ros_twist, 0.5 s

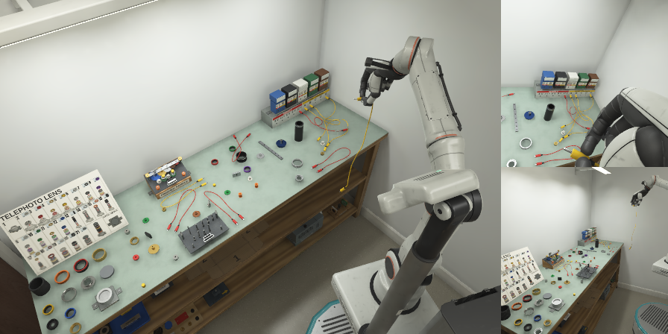R 556 -50 1395, 7 21 -97, 95 -31 0, 0, tips 25 54 155, 26 80 156, 10 64 89, -15 61 79, -31 59 72. Base. Camera -311 553 2110, 68 -13 -72, -26 -96 -7

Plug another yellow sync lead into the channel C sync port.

twist: {linear: {x: 0.000, y: 0.000, z: 0.000}, angular: {x: 0.00, y: 0.00, z: 0.00}}
gripper: {position: 0.000}
thumb: {thumb_x: 0.000, thumb_y: 0.000, thumb_z: 0.000}
index: {index_x: 0.000, index_y: 0.000, index_z: 0.000}
middle: {middle_x: 0.000, middle_y: 0.000, middle_z: 0.000}
ring: {ring_x: 0.000, ring_y: 0.000, ring_z: 0.000}
little: {little_x: 0.000, little_y: 0.000, little_z: 0.000}
cmd_vel: {linear: {x: 0.000, y: 0.000}, angular: {z: 0.000}}
